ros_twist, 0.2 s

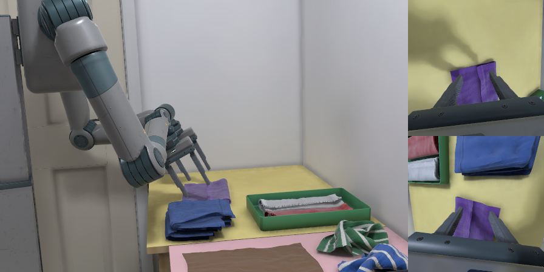R 459 -42 822, 43 -15 -89, -84 30 -45, 75. L 536 159 820, 43 -15 -89, 84 -29 45, 75. Base. Camera -20 -1510 1267, 33 93 -17, 94 -34 -5

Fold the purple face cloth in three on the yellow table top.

right_twist: {linear: {x: -0.072, y: 0.024, z: 0.027}, angular: {x: 0.11, y: 0.33, z: 0.00}}
right_gripper: {position: 0.093}
left_twist: {linear: {x: -0.076, y: 0.030, z: 0.032}, angular: {x: 0.14, y: 0.36, z: 0.00}}
left_gripper: {position: 0.092}
cmd_vel: {linear: {x: 0.000, y: 0.000}, angular: {z: 0.00}}
